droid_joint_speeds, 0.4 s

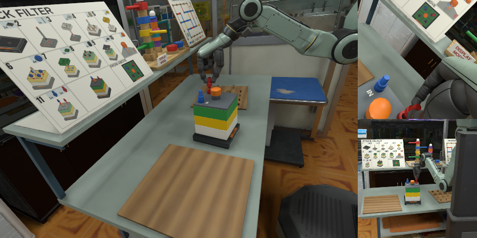R joints -23 16 106 -1 -81 1, 622 246 233, 5 2 -100, 93 36 6, 1, tips 19 42 148, 22 69 150, 8 54 76, -14 51 67. Torso joints 834. Base. Camera 316 914 494, 50 -70 -50, -85 -52 -12

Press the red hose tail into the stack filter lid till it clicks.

[0.00, -0.04, -0.05, 0.00, 0.09, 0.00, 1.00, 0.000, 0.000, 0.000, 0.000, 0.000, 0.000, 0.000, 0.000, 0.000, 0.000, 0.000, 0.000, 0.000, 0.000, 0.000, 0.000]
